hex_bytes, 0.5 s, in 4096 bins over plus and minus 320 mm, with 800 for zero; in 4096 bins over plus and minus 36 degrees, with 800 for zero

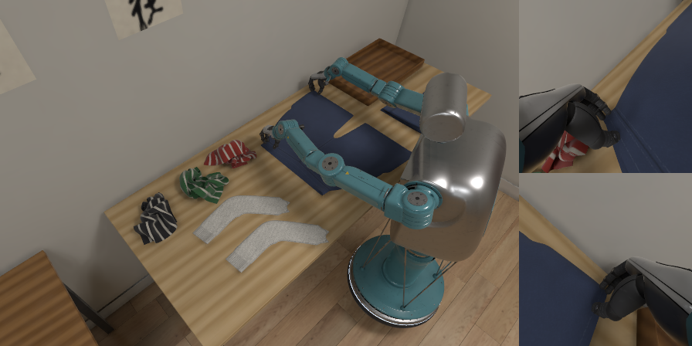R 273 1191 1509, -1 100 1, -66 -2 75, 29, tips 15 25 124, 21 69 125, 4 69 125. L 30 1190 1133, -4 100 5, 66 6 -75, 35, tips 15 -22 124, 21 -72 125, 4 -72 125. Base. Camera 1223, -1 78 63, 100 2 0

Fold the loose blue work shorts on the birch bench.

8067E27F28267F87FF7987FF7BA8008008448008008458018058157F37AB8077FF6938008458018007BA8017FF7BC801800800800
